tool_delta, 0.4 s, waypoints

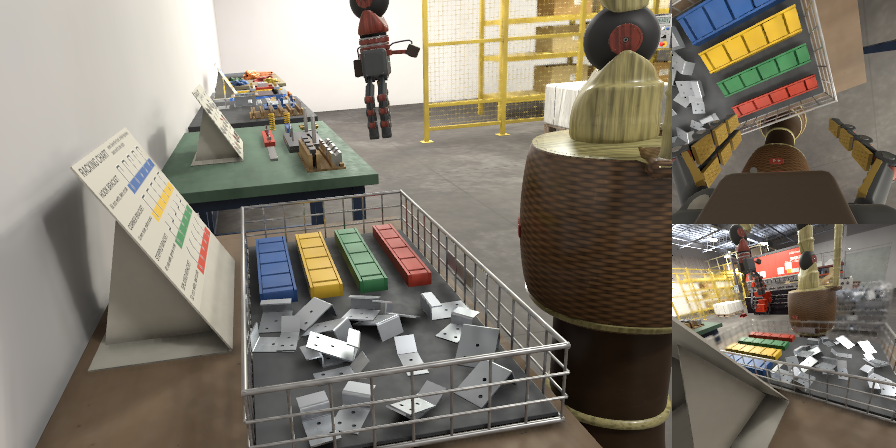R 93 210 1250, 7 100 -3, 18 2 98, 132. Base. Camera 500, -2 31 95, 100 6 0

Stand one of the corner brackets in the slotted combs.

R533353518502490488500 B500500500
